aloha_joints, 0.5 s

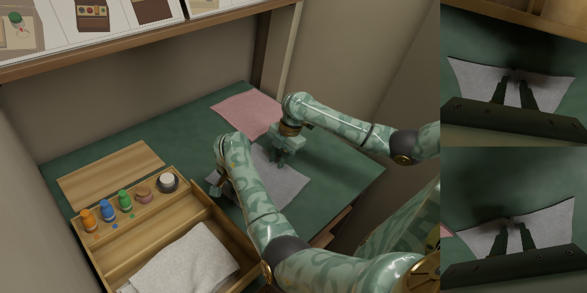R joints 31 11 -23 75 66 -114 -33, 486 -172 816, 0 17 -98, -100 2 1, 25. L joints 31 -11 -21 66 46 -110 -32, 474 14 817, 0 -20 -98, 100 -2 1, 26. Torso joints 402. Base. Camera 135 416 1495, 53 -50 -69, -66 -75 4
[0.542, -0.194, -0.361, 1.158, 0.806, -1.920, -0.553, 0.24, 0.539, 0.192, -0.393, 1.302, 1.159, -1.983, -0.570, 0.23, 0.402, 0.000, 0.000, 0.000]

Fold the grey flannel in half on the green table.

[0.544, -0.193, -0.365, 1.145, 0.801, -1.904, -0.561, 0.04, 0.540, 0.192, -0.394, 1.289, 1.158, -1.975, -0.580, 0.09, 0.402, 0.000, 0.000, 0.000]
